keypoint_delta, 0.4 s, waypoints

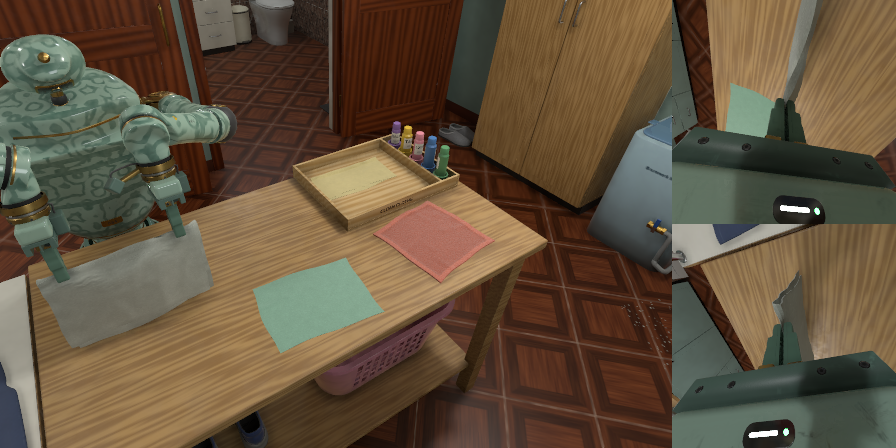R -501 570 536, 13 97 -19, -53 23 82, 2. L -321 570 660, 13 97 -20, -54 23 81, 2. Base. Camera 795, 0 64 77, 100 0 0

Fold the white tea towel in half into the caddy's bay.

R499472508505495491510495483 L499471508513496481508495489 B500500500
